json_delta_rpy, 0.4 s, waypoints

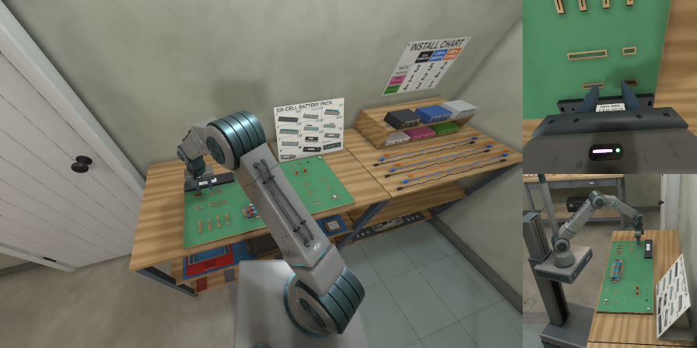R 484 397 77, 0 -1 -100, -25 97 0, 41. Base. Camera 2 149 720, 66 -1 -75, -2 -100 0

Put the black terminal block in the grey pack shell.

{"arm": {"position": {"x": 3.4, "y": 44.7, "z": -18.0}, "rotation": {"roll": 0.3, "pitch": -0.1, "yaw": 0.1}}}
